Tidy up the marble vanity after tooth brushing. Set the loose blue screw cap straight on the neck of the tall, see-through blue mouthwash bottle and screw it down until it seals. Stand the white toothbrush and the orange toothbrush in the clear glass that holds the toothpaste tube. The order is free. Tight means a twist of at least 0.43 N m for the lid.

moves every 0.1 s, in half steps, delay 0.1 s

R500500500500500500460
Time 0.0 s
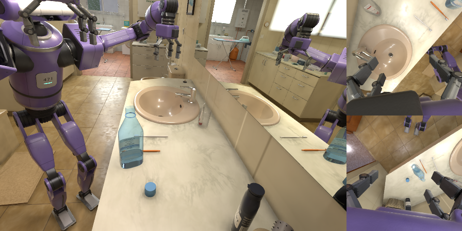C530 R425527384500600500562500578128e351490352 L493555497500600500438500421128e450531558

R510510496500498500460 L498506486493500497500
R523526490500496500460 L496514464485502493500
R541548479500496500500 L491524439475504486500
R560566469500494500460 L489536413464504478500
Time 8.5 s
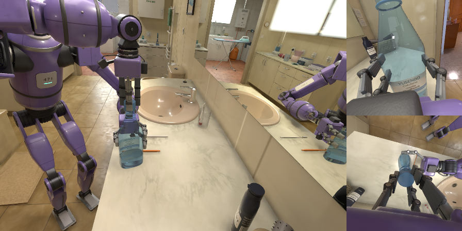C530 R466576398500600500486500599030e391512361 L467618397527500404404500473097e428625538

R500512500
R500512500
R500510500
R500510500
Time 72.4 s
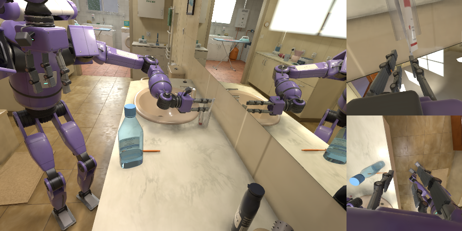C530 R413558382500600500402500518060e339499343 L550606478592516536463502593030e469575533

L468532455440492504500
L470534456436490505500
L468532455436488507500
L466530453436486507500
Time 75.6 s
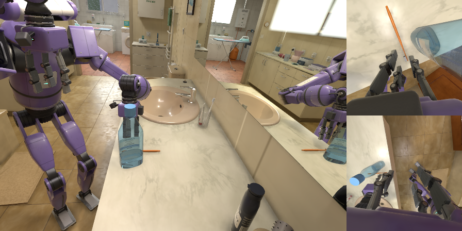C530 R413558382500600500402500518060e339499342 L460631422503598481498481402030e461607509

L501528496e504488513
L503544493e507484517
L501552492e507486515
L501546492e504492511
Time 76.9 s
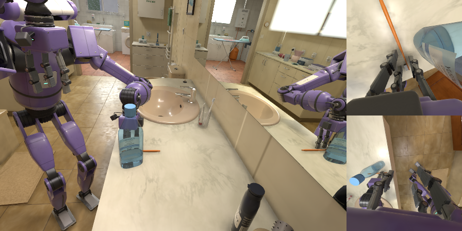C530 R413558382500600500402500518060e339499342 L461645419502598481498481402027e462604513

L498504498504500501500
L498504498504500499500
hold
hold
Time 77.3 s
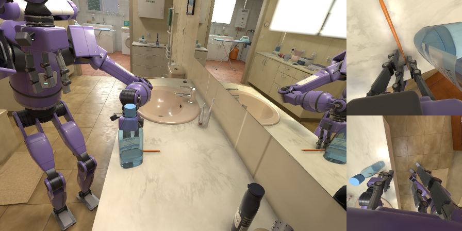C530 R413558382500600500402500518060e339499342 L460645419501599484498484401020e462604510

hold
hold
hold
L500500500500500500488
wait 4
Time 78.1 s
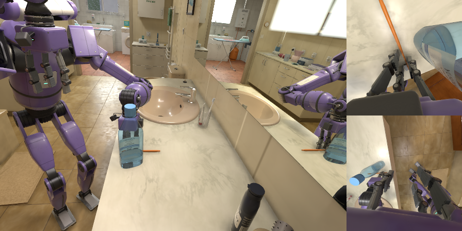C530 R413558382500600500402500518060e339499342 L460645419502599485498485401012e462604510

hold
hold
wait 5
L500488502
L501466506
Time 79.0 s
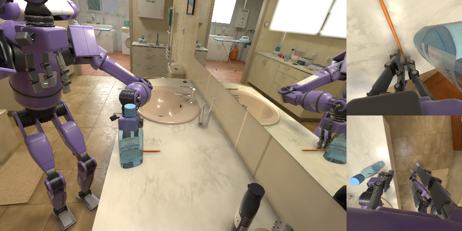C530 R413558382500600500402500518060e339499342 L460645419501599485498485401011e462604510

L508444513501506496500
L523430518504518489500e538432508
L543438527509530482500e543416513
L562458530512542476500e529434517
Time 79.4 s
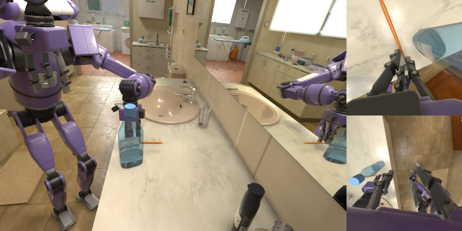C530 R413558382500600500402500518060e339499342 L464632422507599486488487402011e467597511

L570474531516548473500e513462516
L572474532517548471500e505476515
L572474532519550470500e503482516
L571476535524550472500e503482516
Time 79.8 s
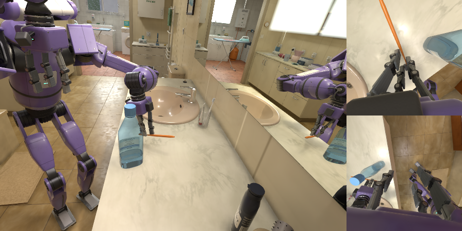C530 R413558382500600500402500518060e339499342 L481625430525596493449508415011e471585516

L571474535526548471500e503480516
L571470535528546473500e503480516
L567470537532546474500e503480516
L567468537534544476500e503478518
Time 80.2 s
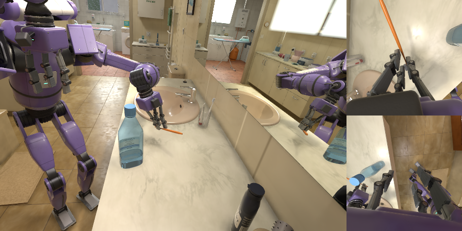C530 R413558382500600500402500518060e339499342 L497619438543590501426536443011e472581520

L567468537537544477500e501478518
L565466537539542479500e501478518
L563464538541540479500e501478518
L563464538543540480500e499484516
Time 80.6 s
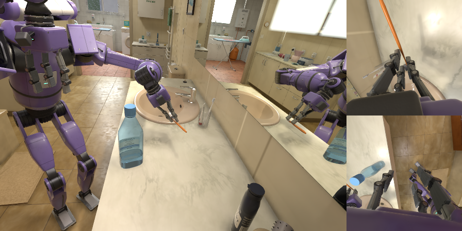C530 R413558382500600500402500518060e339499342 L510613445557582508421557477011e472577523

L564460540544538482500e497484519
L560460540546534484500e499480516
L557460539548532486500e500478514
L557458539551532487500e498478514
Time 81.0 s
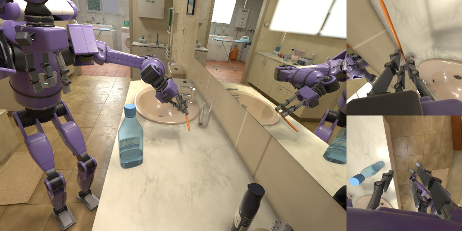C530 R413558382500600500402500518060e339499342 L523604454570569516429567520011e472572527

L558458541553530489500e497484517
L556456541553528489500e498480513
L551456540555524491500e498484513
L551454540555522491500e498484511
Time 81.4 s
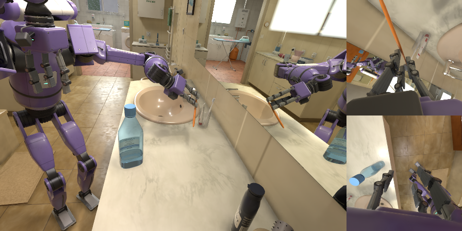C530 R413558382500600500402500518060e339499342 L536594463580554525443556560011e472568530

L550454540558520492500e496484515
L548454541558518494500e496486513
L548452541558516496500e496486513
L546452541560514498500e496486513
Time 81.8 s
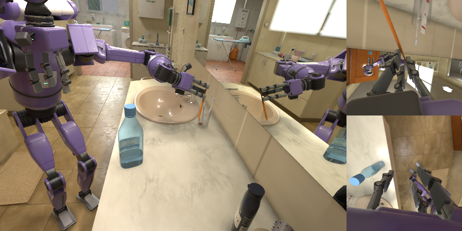C530 R413558382500600500402500518060e339499342 L547584472587537533456525586011e471564532

L543458539559512498500e496484513
L545464537556510496500e496482513
L540484532544508498500e494496513
L528516520526506500500e493518509
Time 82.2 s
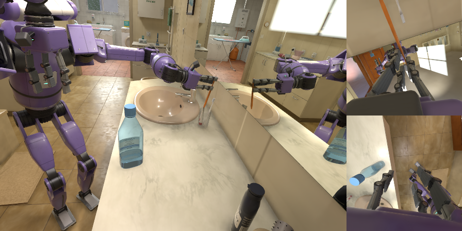C530 R413558382500600500402500518060e339499342 L558575481590519538464483592011e470561535

L516528509512504498500
hold
hold
L498500500
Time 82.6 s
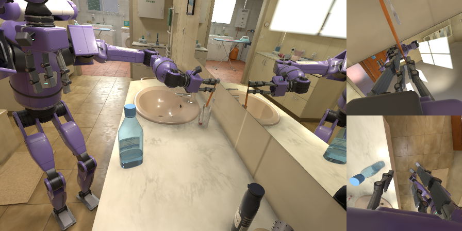C530 R413558382500600500402500518060e339499342 L560579482591516538466479592011e469564536

hold
L500512500
L500532500498500502500
L500552500
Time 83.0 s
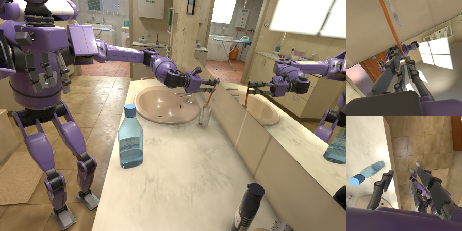C530 R413558382500600500402500518060e339499342 L560582482591517538466479592011e469565536

L500564500
L500572500
L500576500
L500568498
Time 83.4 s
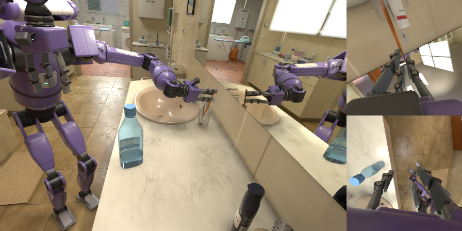C530 R413558382500600500402500518060e339499342 L560595482591517538466479592011e469570535

L498558500
L498544500
L500534500
L500522500
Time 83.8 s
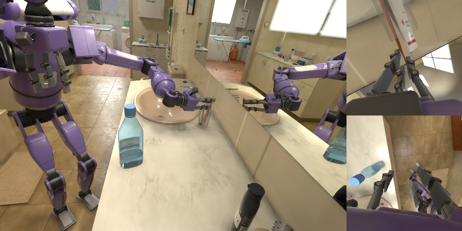C530 R413558382500600500402500518060e339499342 L560607482591517538466479592011e468577533

L500510500
hold
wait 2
L500500500500500500518
hold
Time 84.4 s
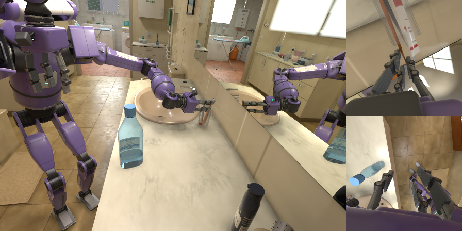C530 R413558382500600500402500518060e339499342 L560609482591517538466479592011e468578532

hold
hold
hold
hold
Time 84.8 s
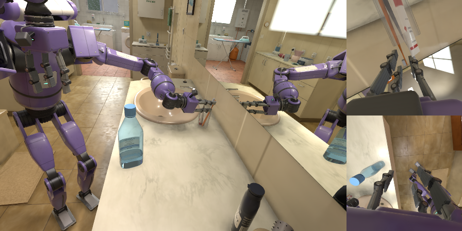C530 R413558382500600500402500518060e339499342 L560609482591517538466479592030e468578532

hold
hold
hold
hold
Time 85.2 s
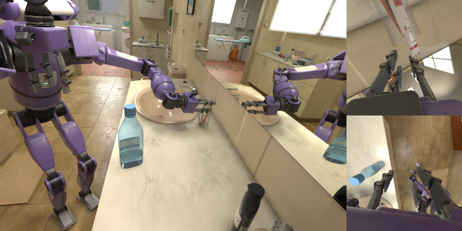C530 R413558382500600500402500518060e339499342 L560609482591517538466479592030e468578532

L489496496
L472488489
L449478484
L431472488
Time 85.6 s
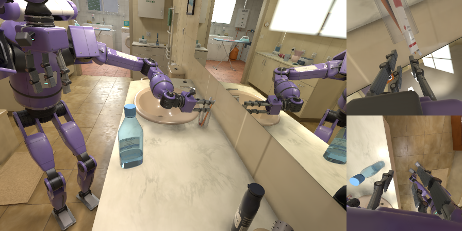C530 R413558382500600500402500518060e339499342 L554607480591518537466479592030e467578534

L427472514
L436478556
L448482586
L454486597
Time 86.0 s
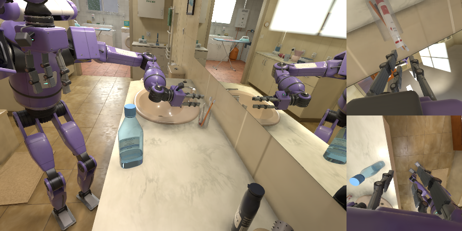C530 R413558382500600500402500518060e339499342 L541602487591518537467479592030e465572541

L456486597
L457486593
L465488579
L474492559
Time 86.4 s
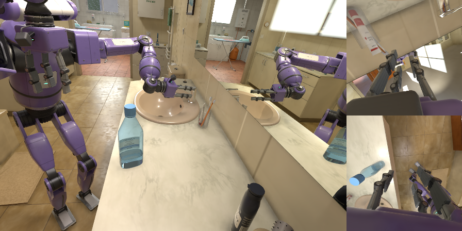C530 R413558382500600500402500518060e339499342 L531599508591517537467479592030e457549555

L484494537
hold
hold
hold
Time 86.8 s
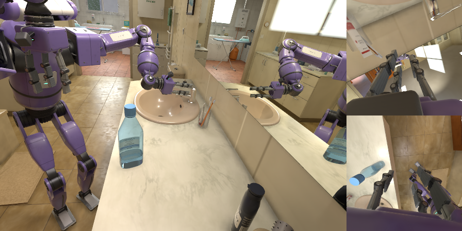C530 R413558382500600500402500518060e339499342 L528598514591518537466479592030e455535555

hold
L500500500
hold
hold
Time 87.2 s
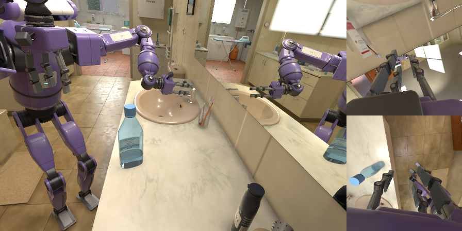C530 R413558382500600500402500518060e339499342 L528598514591518538466479592030e455536555

hold
hold
hold
hold
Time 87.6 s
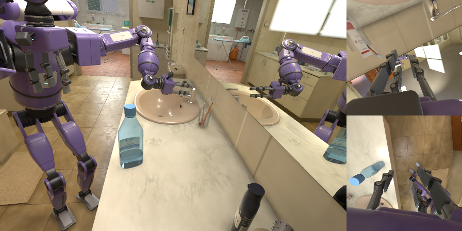C530 R413558382500600500402500518060e339499342 L529598514591518538466479592030e455536555

done
